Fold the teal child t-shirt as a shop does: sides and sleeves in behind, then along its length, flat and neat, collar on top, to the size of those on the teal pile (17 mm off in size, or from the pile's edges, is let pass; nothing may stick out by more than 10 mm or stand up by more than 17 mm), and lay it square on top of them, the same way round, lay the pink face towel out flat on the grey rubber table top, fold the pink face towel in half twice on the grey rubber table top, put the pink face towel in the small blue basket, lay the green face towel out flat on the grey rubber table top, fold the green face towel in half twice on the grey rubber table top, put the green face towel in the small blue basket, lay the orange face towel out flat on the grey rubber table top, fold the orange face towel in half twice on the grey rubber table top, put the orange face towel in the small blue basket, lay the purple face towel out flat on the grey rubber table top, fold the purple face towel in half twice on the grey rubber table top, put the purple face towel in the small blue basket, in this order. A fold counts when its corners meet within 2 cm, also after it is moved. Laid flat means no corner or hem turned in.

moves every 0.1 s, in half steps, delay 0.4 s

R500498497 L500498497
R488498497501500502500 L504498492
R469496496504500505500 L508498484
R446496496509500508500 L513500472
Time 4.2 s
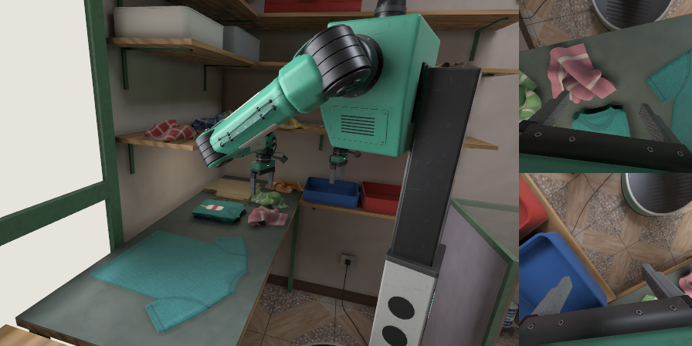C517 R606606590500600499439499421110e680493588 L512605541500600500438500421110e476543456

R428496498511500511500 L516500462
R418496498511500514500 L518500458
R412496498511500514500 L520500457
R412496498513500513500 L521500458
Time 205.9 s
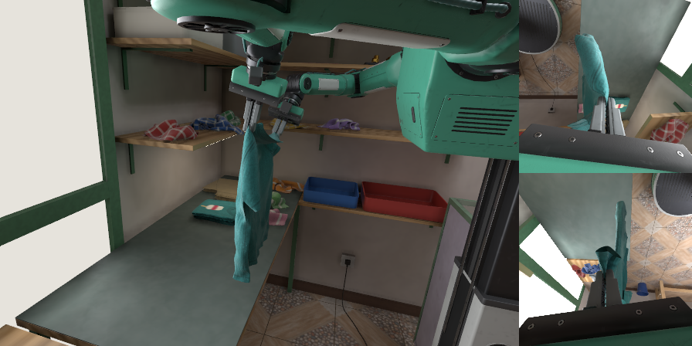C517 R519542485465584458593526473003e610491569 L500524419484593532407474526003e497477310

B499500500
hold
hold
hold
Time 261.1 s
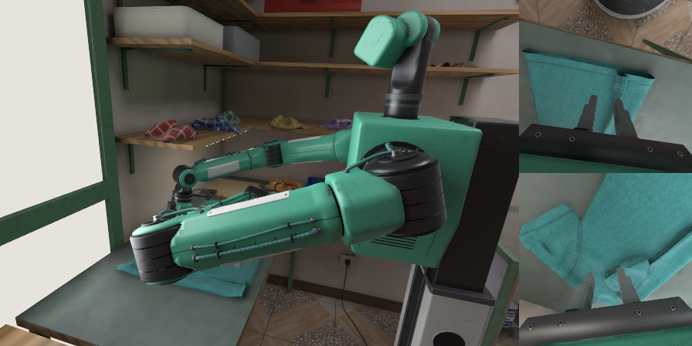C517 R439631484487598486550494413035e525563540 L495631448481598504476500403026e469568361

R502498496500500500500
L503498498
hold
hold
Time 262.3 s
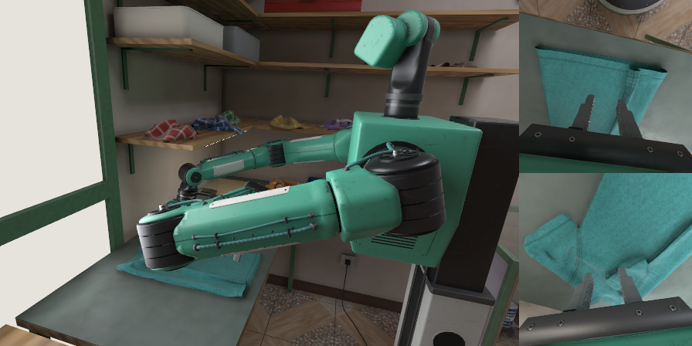C517 R440630481485598487547495412039e525563540 L495630454479598503474498403035e469566369

R498524491 L519498511498502501500
R499506496 L507498502500502500503
L502500499500500500500
hold
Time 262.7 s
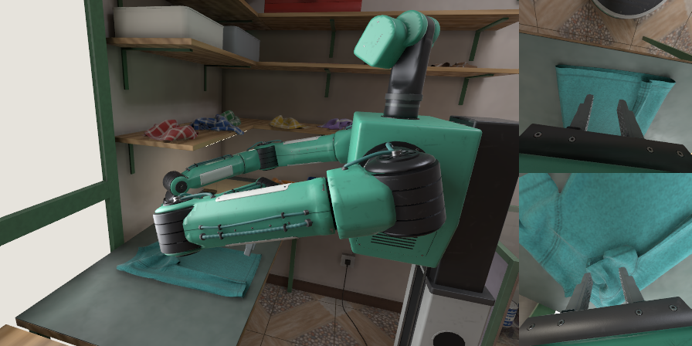C517 R434634471488599491560500420042e516564527 L502630461479598499472493404038e472568382

hold
hold
hold
hold
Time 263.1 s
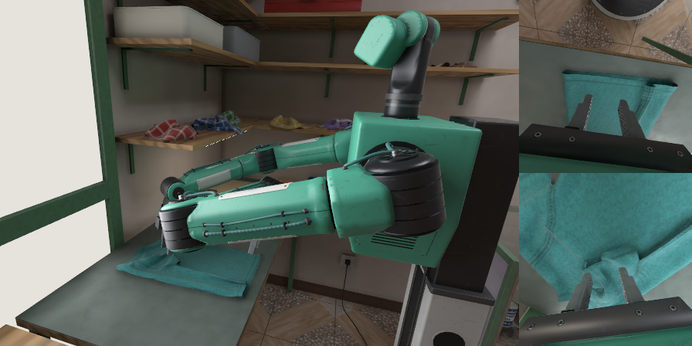C517 R433638469489599491562500422042e515566525 L506630463478597498472491405041e473568385

R502504499
R502510499
R500512497
R500510497
R502510496
R502512496
R500512497
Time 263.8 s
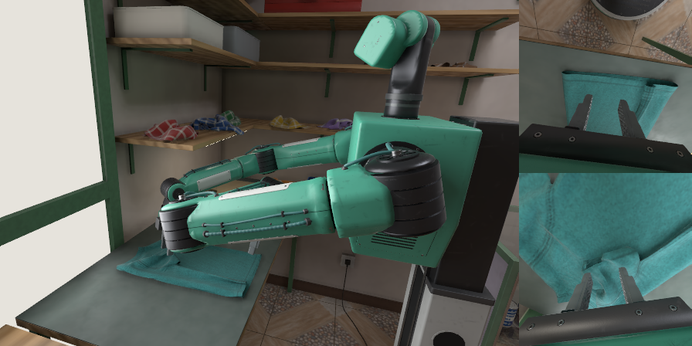C517 R433640469489599491562500422042e516567525 L506630463478597498472491405041e473568385

R500510497
R500510497
R500508497
R500504500
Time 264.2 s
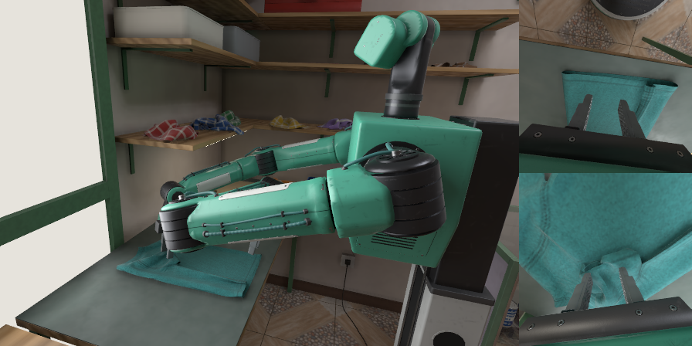C517 R432642469489599491562500422042e515568523 L506630463478597498472491405041e473568385

hold
hold
hold
R503502498
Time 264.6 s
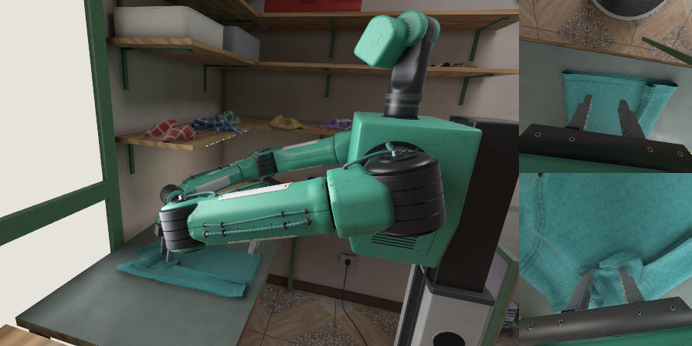C517 R432645468489599491562500422042e515570522 L506630463478597498472491405041e473568385

R500506497
R500510497
R500510497
R502510499
R502512499
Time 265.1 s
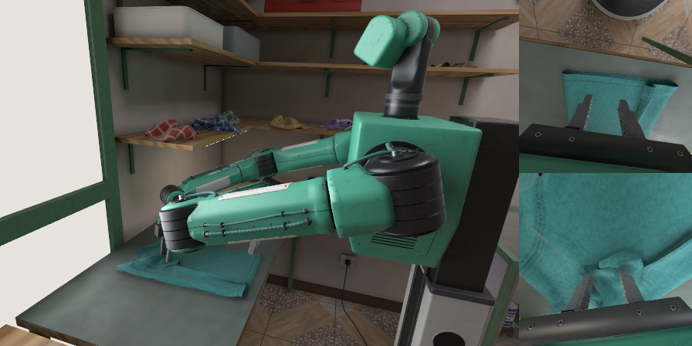C517 R432646468489599491562500422042e515570522 L506630463478597498472491405041e473568385

hold
hold
R503482500499502498500 L501498504
R506456501499506498500 L505498509
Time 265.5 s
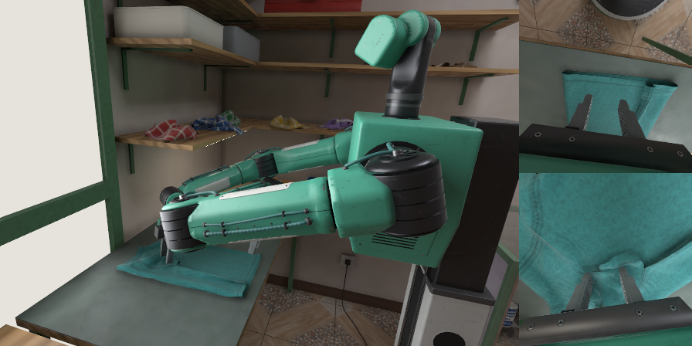C517 R432647468488599491562501421042e515570521 L506630463478597498472491405041e473568385

R508442507499512498500 L510498513
R510444513499520498500 L514498515
R512460519497526500500 L512498516
R512474526496532501500 L508500514e505496516
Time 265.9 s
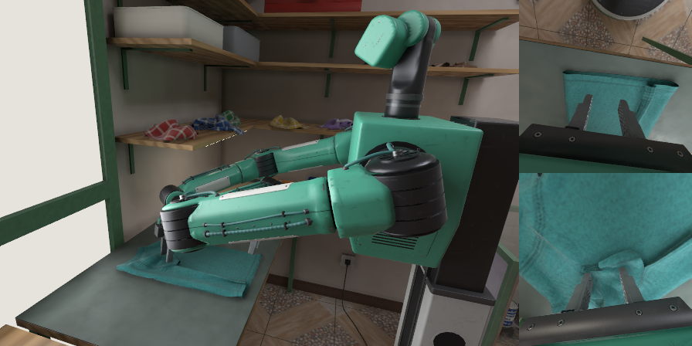C517 R432644468489599492561500421042e515570522 L506630464478597498472491405041e473568385

R512482531496534501500 L508502514
R514486535497532502500e516492531 L510500513
R517490538497532502500 L510500513
R517490538496532501500 L509500511
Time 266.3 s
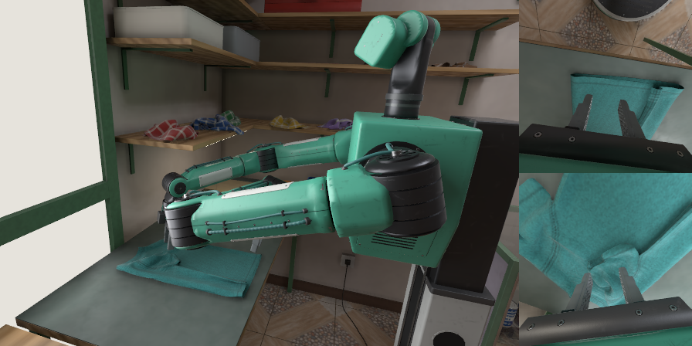C517 R433635471488599492550499413042e517566527 L508630467478597498472491405041e474569389

R515492536497532500500 L509502511
R514494535497534500500 L507502509
R513498533497534502500 L505500506
R513498530500532503500 L505500506
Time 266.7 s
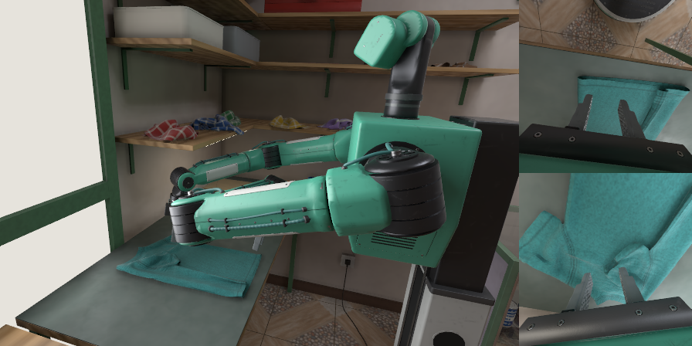C517 R436632480485599492523496403042e521564535 L509630471478597498472491405041e476569392

R515498529500532503500 L505500506
R514500527498532501500 L505502506
R513502530498534501500 L505502506
R512500529500534503500e514498515 L504502505
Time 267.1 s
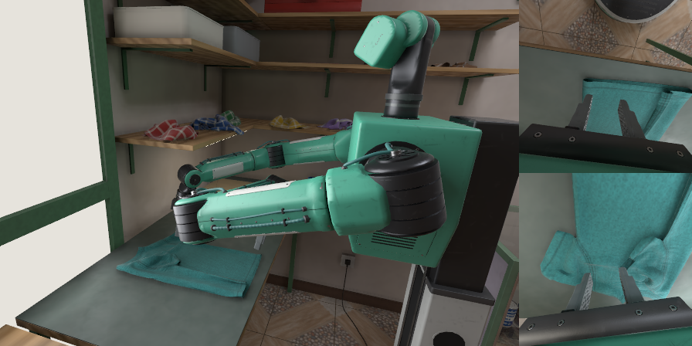C517 R439631487483598494501494400042e527565541 L510631473478597498472491405041e477569395

R512500529500532503500 L504502505
R512502529500532503497 L504502505
R514504527498532501497 L504502502
R512506526498532501500 L504502502
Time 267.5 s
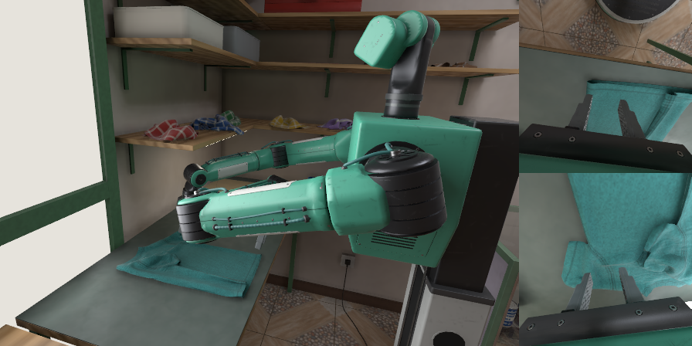C517 R442632495480598498473493404042e531566545 L511632475478597498472491405041e478570397

R510506520501526502500
R508504514501518502500 L503500500
hold
hold
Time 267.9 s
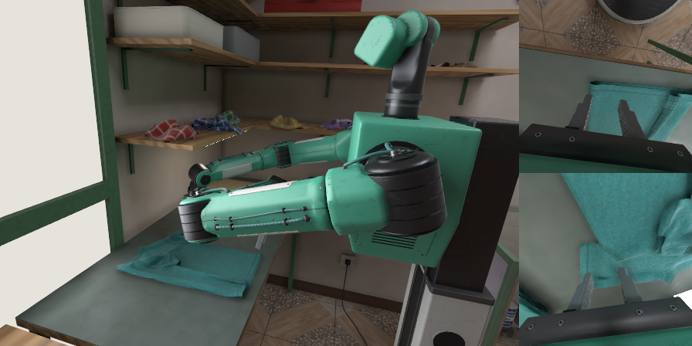C517 R444633501479598502453491412039e535566549 L512632476478597498472491405041e478570398

hold
R503498498
R502498496500500500495
R493496485502494499500
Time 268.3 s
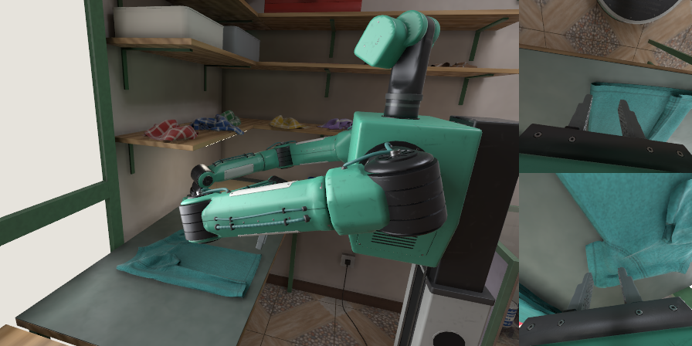C517 R445634505478597505441491420039e537567550 L512633477478597498472491405041e479571398

R485494471503486498487
R477494457505478496500
R472496448505474494490e454492457
R471496447505472494500e449490451
R471496447506470495494
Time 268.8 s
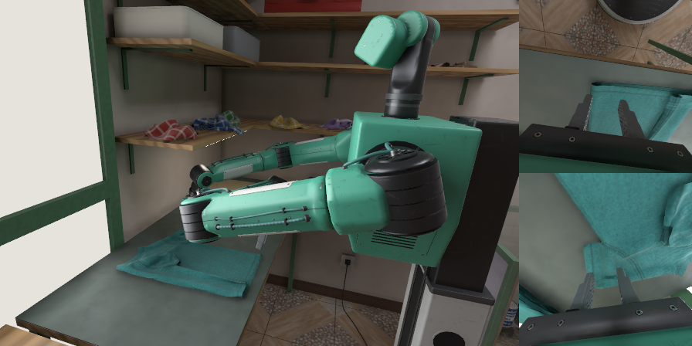C517 R444634503479598505444492418026e536567549 L512633477478597498472491405041e479571398

R472498448505470496500
R475500448504470495500
R474506447502470496500
R473512445500472497492
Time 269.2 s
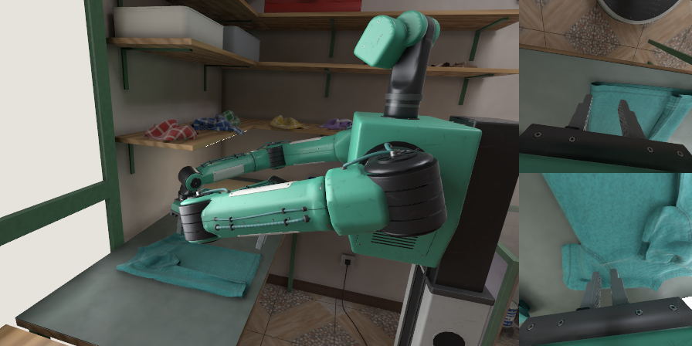C517 R438633492482598505461497408009e527566541 L512633477478597498472491405041e479571398

R480522455500474497500
R487530470500476497500
R493538485499484498500
R498538494
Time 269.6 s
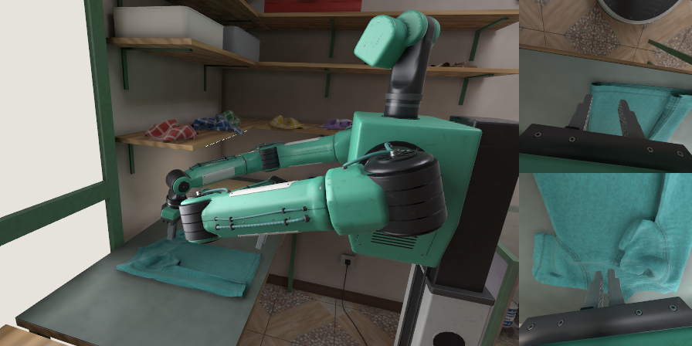C517 R432635481484599503483500401000e519566531 L512633477478597498472491405041e479571398

R500524497e495506486
Re495496494
hold
hold
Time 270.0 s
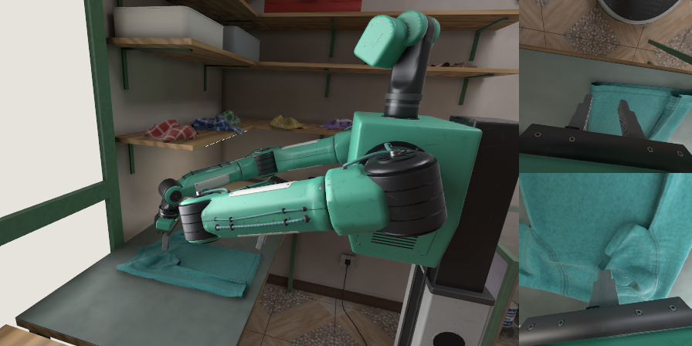C517 R429642475486599500498500400000e516569523 L512633477478597498472491405041e479571398

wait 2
R502500499
R502504499
R502506499
R502506499
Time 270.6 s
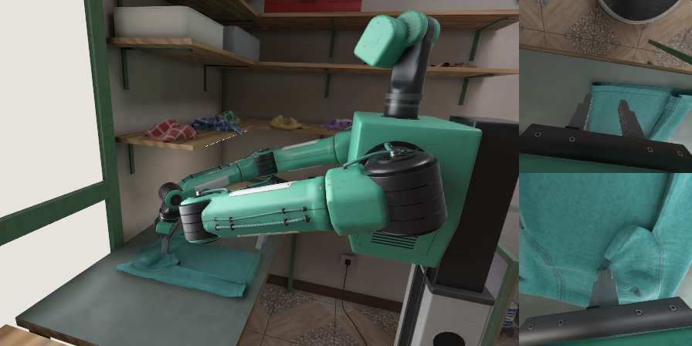C517 R429644475486599500498500400000e515569522 L512633477478597498472491405041e479571398

R502506499
R502506499
R503504498
R502498499
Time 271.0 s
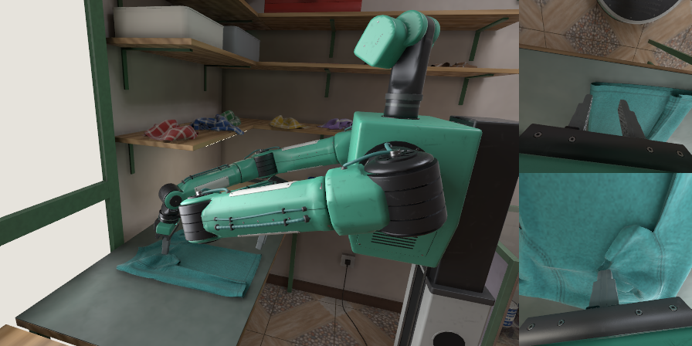C517 R429645475486599500498500400000e515570522 L512633477478597498472491405041e479571398

R502498499
hold
hold
hold
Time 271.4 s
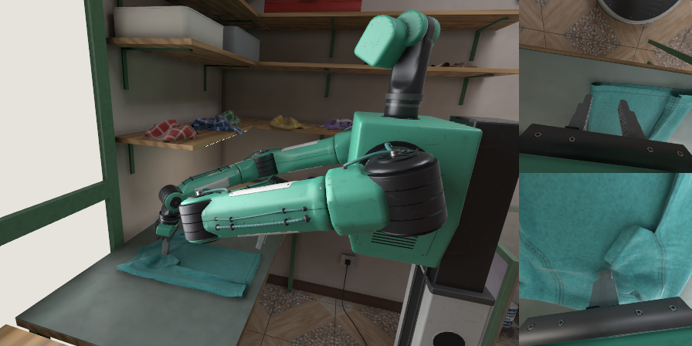C517 R429646475486599500498500400000e515571521 L512633477478597498472491405041e479571398

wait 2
R503494500
R504492502502502499500
R505492506
R504496512
R505496516
R506498518
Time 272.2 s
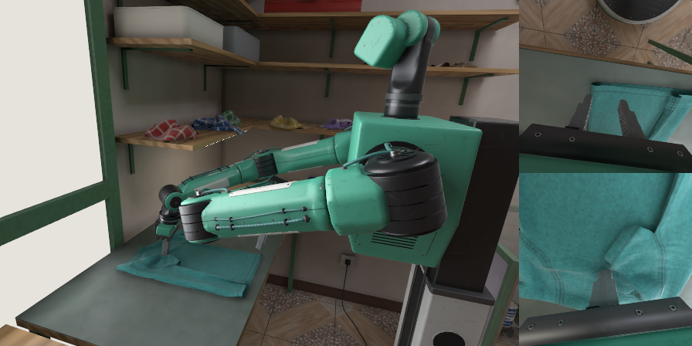C517 R429646476486599500498500400000e515570522 L512633477478597498472491405041e479571398

R504498512
hold
hold
hold
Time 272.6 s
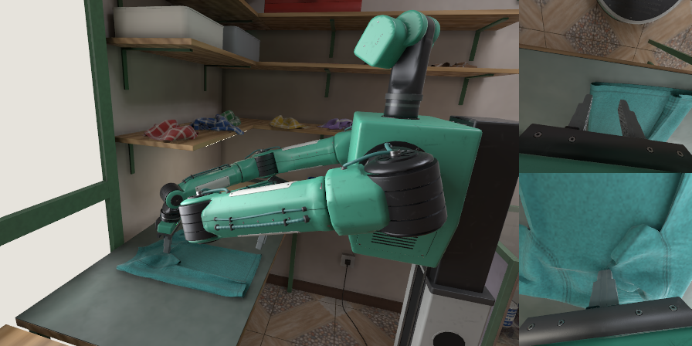C517 R429645478487599501497500400000e516570523 L512633477478597498472491405041e479571398

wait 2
R503474500500504503500
R504454505500510503510
R508454514500518503508
R513466520498524504509
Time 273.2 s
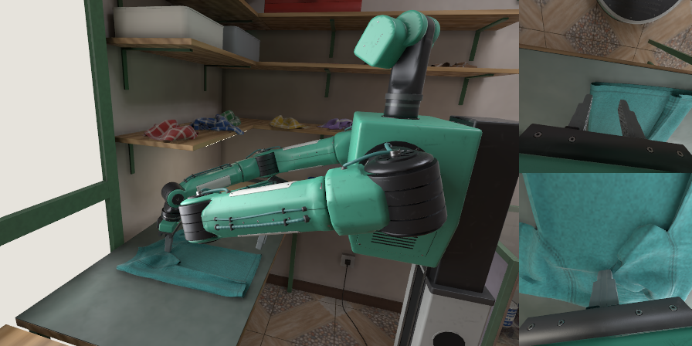C517 R430645480487599501497500400000e517570525 L512633477478597498472491405041e479571398

R519474531496528505500
R524480537495528504509e525492539
R529484543495528504500e528492542
R530486545496530505507
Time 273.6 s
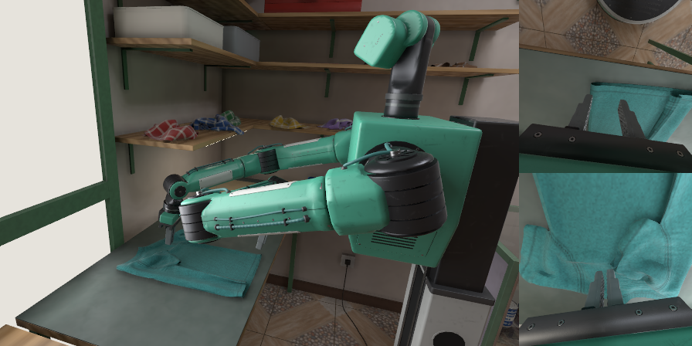C517 R431638482485599502487500401006e518567528 L512633477478597498472491405041e479571398

R531492547496530505500
R531496547498528504506
R531506547498528504500
R528514546498528504503
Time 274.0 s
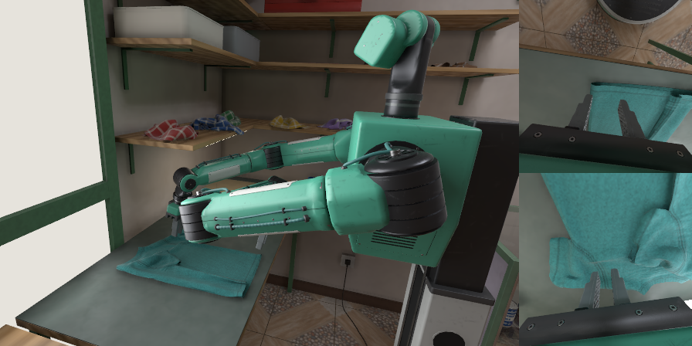C517 R436634491482598502466496406025e524566538 L512633477478597498472491405041e479571398

R524516537500522503500
R517512525501516502500
R509506511
R504502502
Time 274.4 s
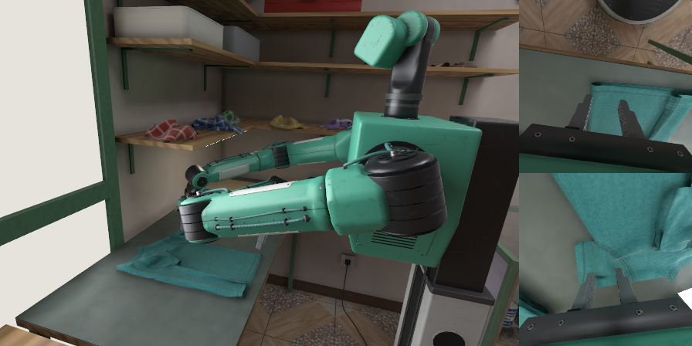C517 R442635502479598504446492416034e532566547 L512633477478597498472491405041e479571398

hold
hold
R501510504500504500500 L497518510500500500495
R500524510498506501500e499508496 L493538521
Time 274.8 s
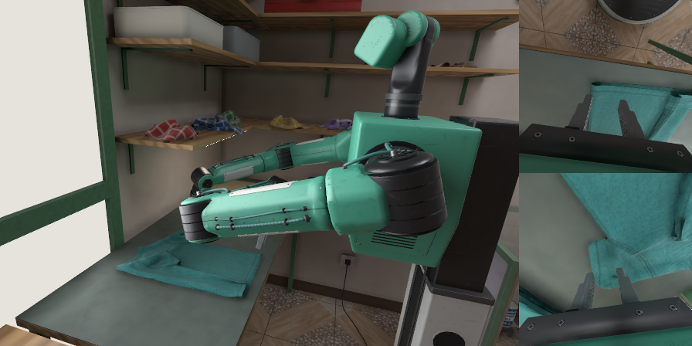C517 R445637507478597507438492422034e537568550 L512633477478597498472491405041e479571398

R500534510498506501500e498510494 L494550518
R500532510 L495548509
R501520502 L498528501
L500506497
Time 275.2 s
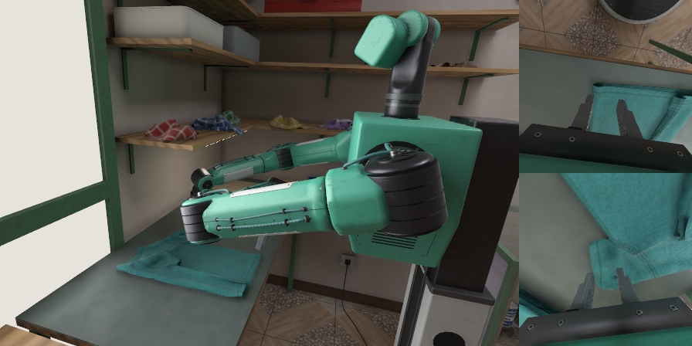C517 R445639508479597507437491423034e537569550 L511636478478598498471491405036e479571399

hold
hold
L502500499
R502500499
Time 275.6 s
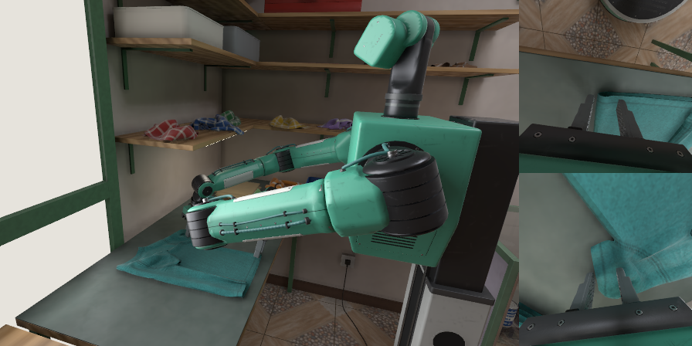C517 R445645510478597507435491424034e537571549 L510644481478598497472491405036e482576400

R502502499 L500502497
R499504498 L500504497
R499504498 L500504497
R500504497 L500504497
R502502499 L500504497
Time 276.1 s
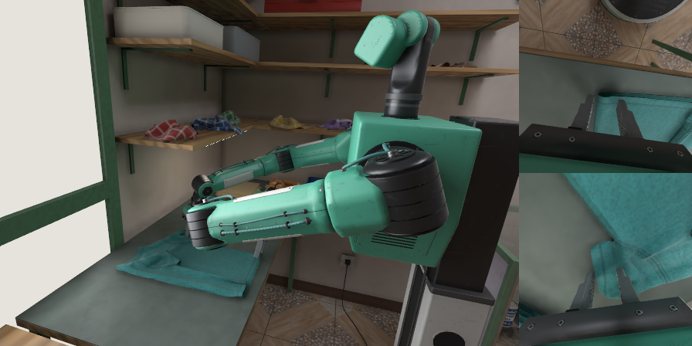C517 R445645510478597507435491424034e538571549 L510644481478598498472491405036e482576400

R502502499 L500504497
R500504500 L499504498
R499504498
L499504498
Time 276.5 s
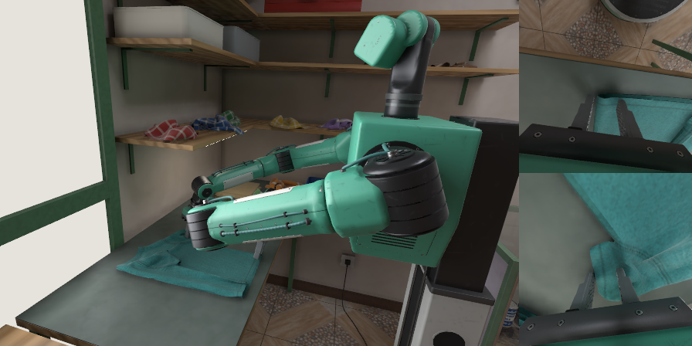C517 R444646510478597507435491424034e537572549 L510645480478597498472491405036e482576400

hold
hold
R499504498500500500494 L500504497500500500496
R498504497 L499504496
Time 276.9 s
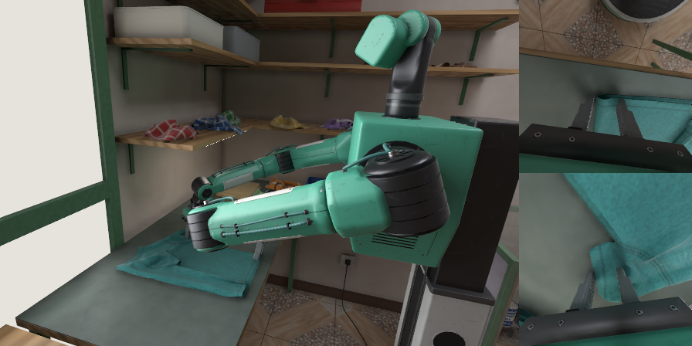C517 R444647510478597507435491424034e537572549 L510646480478597498472491405036e482577400

R495504494500500503491 L497504492498500501494
L497504490
R495502491498500501496 L497502490498500501494
R494502489 L497502490
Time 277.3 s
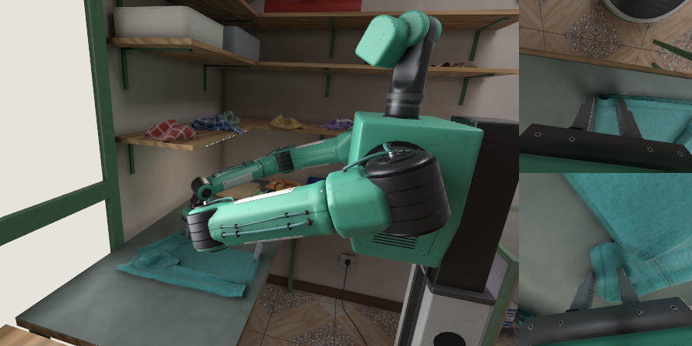C517 R445647510479598507435492424032e537572548 L510646480478598498471492405032e482577400

R494502489498498501495 L497502490500500500496
R495502491 L497504490
R495502491500500503495 L498504491500498500496
R495502491 L498502491
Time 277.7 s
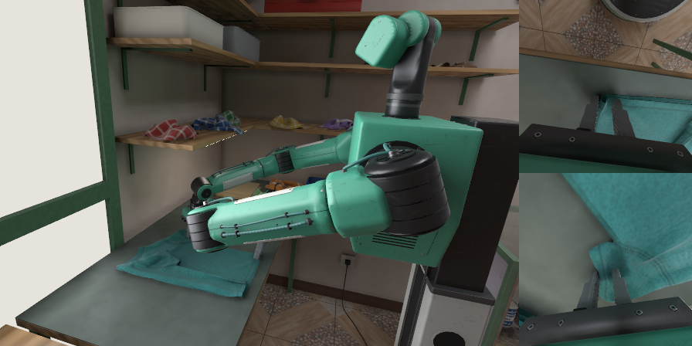C517 R444647510479597507435492425021e536572548 L510646480478597498471492405021e482577399

R498502494500500500497 L498504491500500500496
R498502494 L498504491
R498502494500500500497 L498504491500500500497
hold
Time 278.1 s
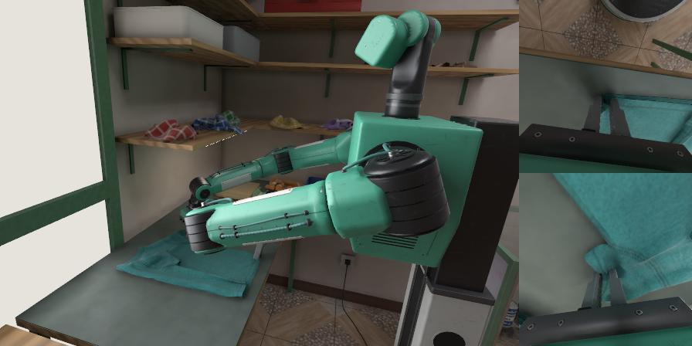C517 R443647509479597507435491424012e535572547 L509646479478597498471492405013e481577398

R500504497500500500503 L499502496500500500504
hold
R500504497500500500495 L499504496500500500495
hold
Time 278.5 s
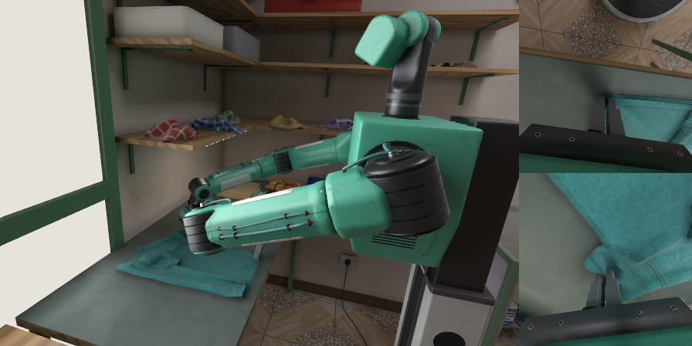C517 R442647508478597507435491424004e535572546 L509646477478597498472492404003e481577397

hold
hold
hold
hold
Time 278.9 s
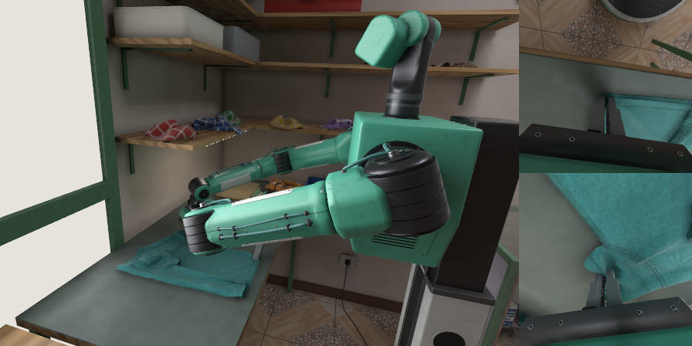C517 R442647508478597507435491424003e535572546 L509646477478598498472492404003e481577396

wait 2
R499488496503496498500 L499498496503500500500
R499472493508490494500 L499488496507500499500
R497454487512486493500 L499478493510500497500
R497444480514484492500 L499472488514500495500
R495442471513482490500 L499472486516500495500
R493448465513482490500 L498474484515500496500
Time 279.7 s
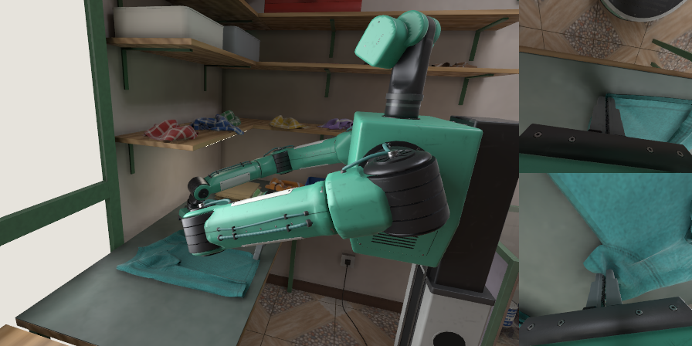C517 R442646507479598508437493423003e534572546 L509646477478598499472493404002e481577396

R491454459514482492500 L496478482515500496500
R490458457514484492500e462472464 L496480478515500496500
R490462452514484495500e459472461 L496482475515500496500
R489468447514482495500 L496484475515500496500
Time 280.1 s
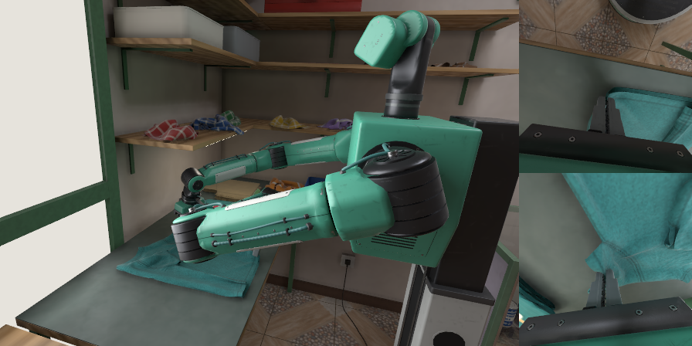C517 R441635503484598515447504415003e529566543 L508640475481598510472504404002e477577389

R488474446514482495500 L496488475514500495500
R487478444514484495500 L495492474514500495500e491500443
R487488441514484495500 L495496474515500496500e493500442
R486496440515484496500 L495498474515500496500
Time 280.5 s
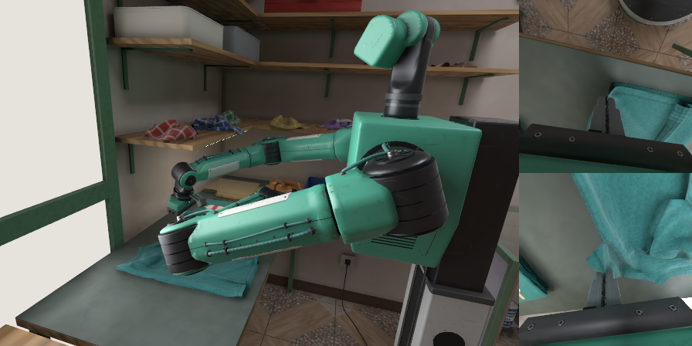C517 R438626493487596523459516410003e521560537 L507636470484597520472515405002e474576379

R486500443515482496500 L493500472515500496500
R487504444515482496500 L493502472515500496500
R488514446516482498500 L496508475515500496500
R488522449516480498500 L497514477515500496500
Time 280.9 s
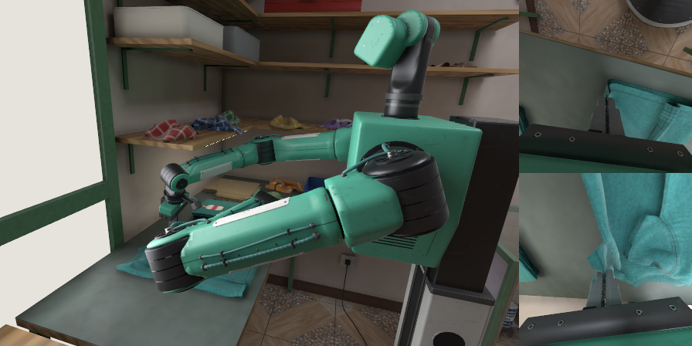C517 R435623481488594531472527408003e514557526 L505635465487594530473526407002e473577367

R490532455516480498500 L496518478516500495500
R492538461517480499500e485512438 L495520481516500495500
R495546468517480499500 L499522486516500495500
R496546478516480501500 L501524489516500495500
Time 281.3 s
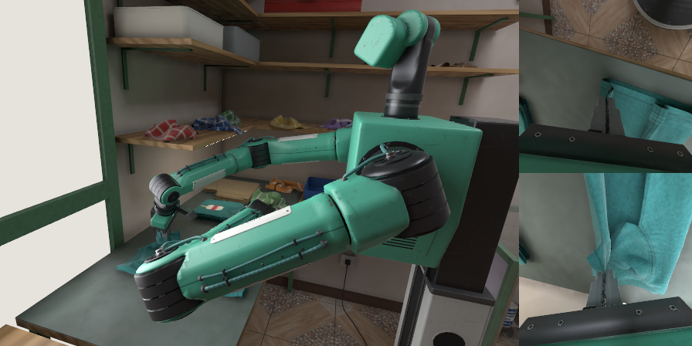C517 R432626469485590540485538409003e507558512 L504636459490591541474537411002e474579354

R499540488513484500500 L501520494513500497500
R502528496510490500500 L502514499509500498500
R503516500 L501508502504500499500
R503504500501498502500
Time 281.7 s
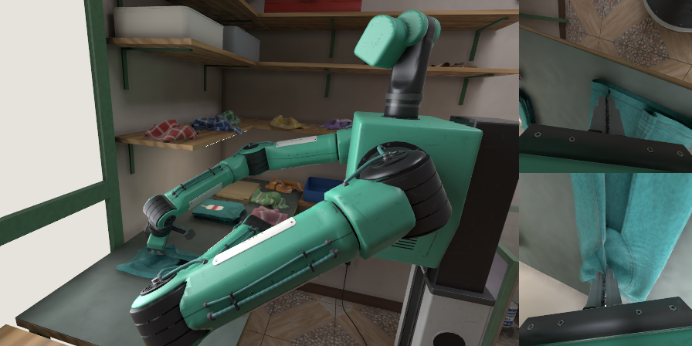C517 R430635461479585549499550413003e504560500 L503641455494585552475549416002e477584342

hold
hold
hold
hold
